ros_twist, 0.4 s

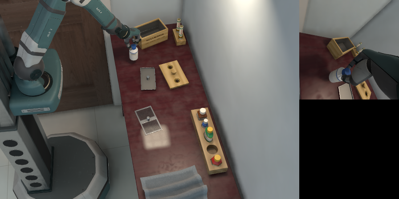R 483 298 907, 4 -5 -100, 78 63 0, 11, tips 15 28 124, 15 64 125, 6 44 70. Base. Camera 429 -1009 2255, 6 58 -81, 99 -10 0

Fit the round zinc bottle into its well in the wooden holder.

twist: {linear: {x: 0.121, y: -0.234, z: 0.040}, angular: {x: -0.02, y: 0.01, z: -0.50}}
gripper: {position: 0.000}
thumb: {thumb_x: 0.000, thumb_y: 0.000, thumb_z: 0.000}
index: {index_x: 0.000, index_y: 0.000, index_z: 0.000}
middle: {middle_x: 0.000, middle_y: 0.000, middle_z: -0.008}
cmd_vel: {linear: {x: 0.000, y: 0.000}, angular: {z: 0.000}}
